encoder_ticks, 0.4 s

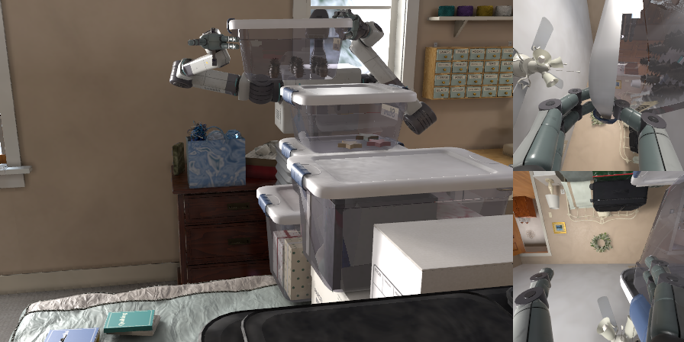R joints 67 110 -42 129 44 -32 -26, 524 -502 856, 100 -7 -1, 7 100 -2, 126, tips 0 -75 145, 12 74 147, -12 75 147. L joints 72 14 -37 136 30 -68 42, 418 -51 921, 59 -78 19, 13 -14 -98, 12, tips 0 17 143, 12 -13 146, -12 -12 146. Torso joints 328. Camera 2314 -667 911, -95 16 -26, 17 99 -1
2813,3302,1573,3520,2546,1689,1754,126,0,-75,145,12,74,147,-12,75,147,2873,2207,1630,3594,2394,1278,2529,12,0,17,143,12,-13,146,-12,-12,146,328

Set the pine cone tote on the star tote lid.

2755,3006,1709,3506,2490,1472,1668,126,0,-75,146,12,75,146,-12,82,142,2828,2309,1743,3624,2498,1286,2474,0,0,-2,135,12,9,135,-12,9,137,328
